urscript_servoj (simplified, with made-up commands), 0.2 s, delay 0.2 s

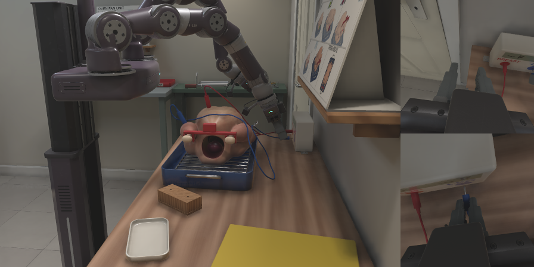R joints -34 81 -2 62 -41 24 75, 585 89 900, 42 -4 -91, -10 -100 0, 11. L joints 20 38 38 95 -24 -45 -1, 556 299 1002, 79 -2 -61, -8 -99 -8, 34. Torso joints 850. Base. Camera 362 -1220 1283, -5 96 -27, 100 5 -2
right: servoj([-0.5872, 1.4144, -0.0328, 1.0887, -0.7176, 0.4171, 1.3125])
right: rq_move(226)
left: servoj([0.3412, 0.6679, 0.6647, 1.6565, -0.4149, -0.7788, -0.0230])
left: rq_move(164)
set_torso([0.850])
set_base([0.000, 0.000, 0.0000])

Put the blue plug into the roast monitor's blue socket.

right: servoj([-0.5683, 1.4624, -0.0646, 1.0244, -0.6474, 0.4453, 1.2201])
right: rq_move(255)
left: servoj([0.3402, 0.6694, 0.6639, 1.6546, -0.4143, -0.7771, -0.0227])
set_base([0.000, 0.000, -0.0001])
